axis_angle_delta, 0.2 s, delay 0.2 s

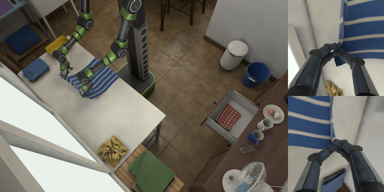R 618 -145 362, 55 18 -82, 78 25 58, 0, tips 0 -3 144, 12 3 147, -12 4 148. L 620 114 361, 56 -12 -82, -80 17 -58, 0, tips 0 5 145, 12 -4 148, -12 -2 147. Base. Camera 753 989 1827, -29 -31 -91, -68 73 -3

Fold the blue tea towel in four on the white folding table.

right position: 3.6 -0.1 -1.1; rotation: -0.15 0.58 -0.80 0.6; gripper: 0.0; thumb: 0.0 2.5 -1.6; index: 0.0 -2.2 -1.3; middle: 0.0 -2.3 -1.3
left position: 3.8 0.0 -1.1; rotation: 0.55 0.72 -0.41 0.2; thumb: 0.0 -2.7 -1.7; index: 0.0 2.4 -1.4; middle: 0.0 2.1 -1.2
